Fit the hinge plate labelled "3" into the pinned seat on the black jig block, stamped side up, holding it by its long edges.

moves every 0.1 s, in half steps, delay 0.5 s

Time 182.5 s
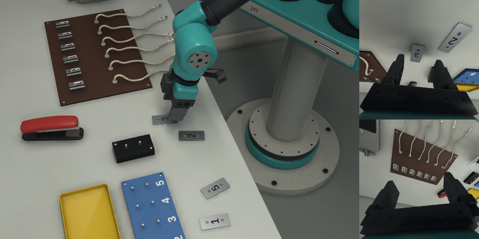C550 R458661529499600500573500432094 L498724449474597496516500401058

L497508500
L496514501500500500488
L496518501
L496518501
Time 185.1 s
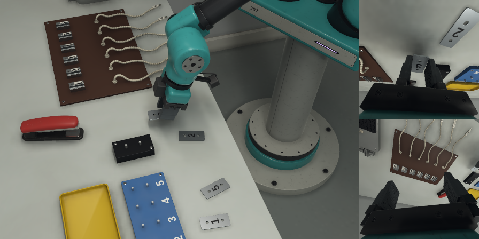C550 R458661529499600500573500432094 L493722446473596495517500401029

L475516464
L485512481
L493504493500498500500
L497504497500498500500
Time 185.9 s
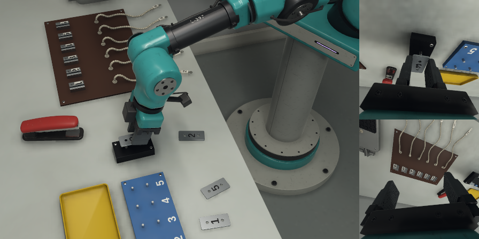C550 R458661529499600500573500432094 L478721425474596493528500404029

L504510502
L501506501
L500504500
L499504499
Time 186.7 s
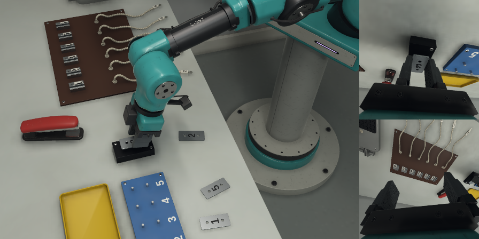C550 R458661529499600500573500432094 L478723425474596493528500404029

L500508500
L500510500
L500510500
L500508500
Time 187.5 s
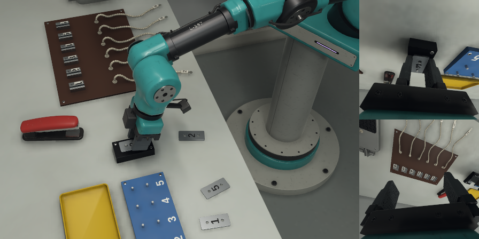C550 R458661529499600500573500432094 L478726425473596493528500404029

hold
hold
hold
hold
L499498501
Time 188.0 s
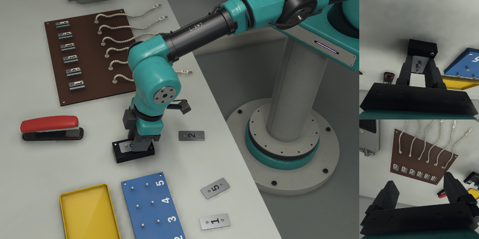C550 R458661529499600500573500432094 L478726425474596492528500404029

L500488500
L501472501500500500540
L506454503500500500540
L511438509500500500540
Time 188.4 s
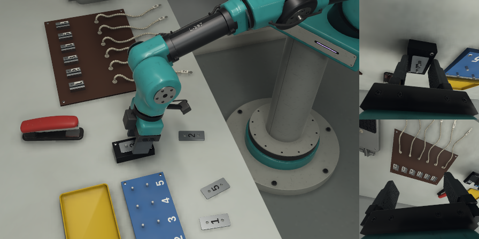C550 R458661529499600500573500432094 L478727425474596492528500404044

L522422515500500500538
L532416523
L541420527
L543430529
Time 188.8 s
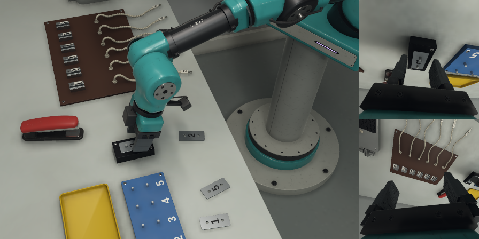C550 R458661529499600500573500432094 L478723425474596492528500404052

L541442527
L532462523
L521478514
L508490506
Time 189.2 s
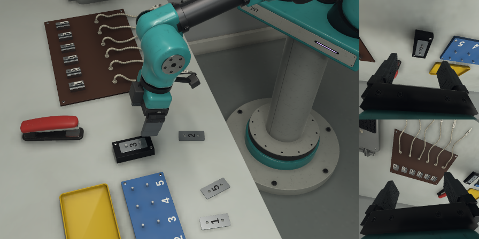C550 R458661529499600500573500432094 L483706429473596492528500404088

L504496502
hold
hold
hold
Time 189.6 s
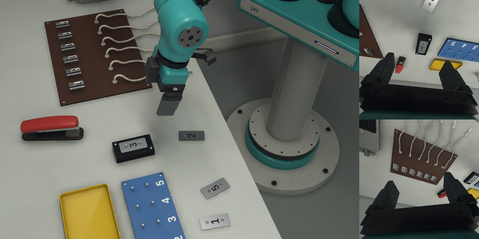C550 R458661529499600500573500432094 L491695435473596492528500404094

hold
hold
hold
hold
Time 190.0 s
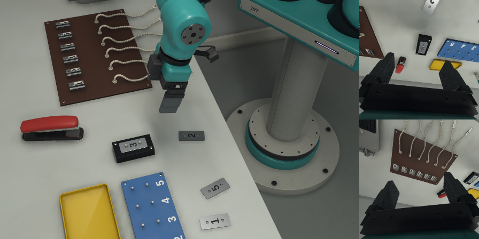C550 R458661529499600500573500432094 L492694435474596492528500404094

hold
hold
hold
hold
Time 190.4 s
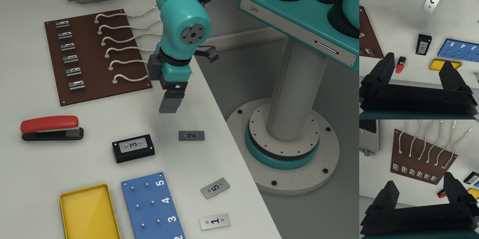C550 R458661529499600500573500432094 L492694435474596493528500404094

hold
hold
hold
hold
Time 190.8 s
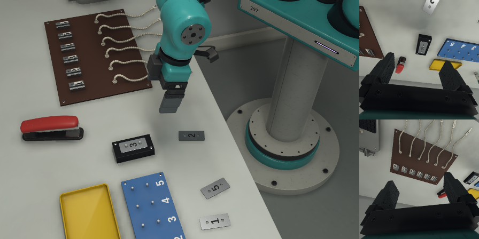C550 R458661529499600500573500432094 L492694435474596493528500404094

done
